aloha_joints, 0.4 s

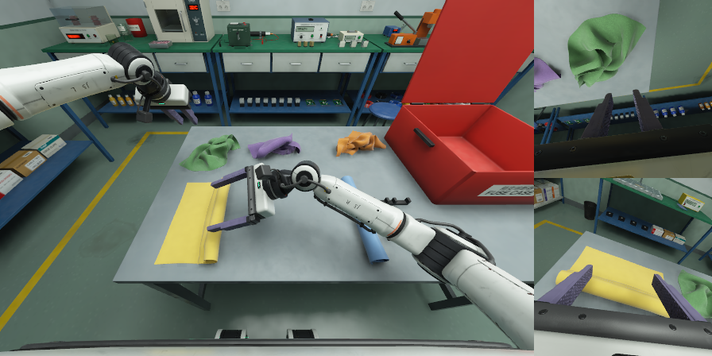R joints 44 22 -60 99 -97 49 -50, 420 141 886, 0 89 -46, 98 9 17, 118. L joints 98 38 -99 70 -103 59 -143, 718 279 968, 57 0 -82, 0 100 0, 40. Torso joints 332. Base. Head 0 48. Camera 149 0 1299, 67 0 -74, 0 -100 0
[1.709, 0.665, -1.731, 1.218, -1.793, 1.030, -2.499, 0.31, 0.776, 0.376, -1.052, 1.726, -1.685, 0.857, -0.866, 0.92, 0.332, 0.000, 0.000, 0.000, -0.002, 0.839]

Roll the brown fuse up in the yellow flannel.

[1.708, 0.664, -1.731, 1.217, -1.793, 1.030, -2.499, 0.31, 0.723, 0.369, -1.009, 1.668, -1.583, 0.829, -0.912, 0.92, 0.332, 0.000, 0.000, 0.000, -0.003, 0.839]
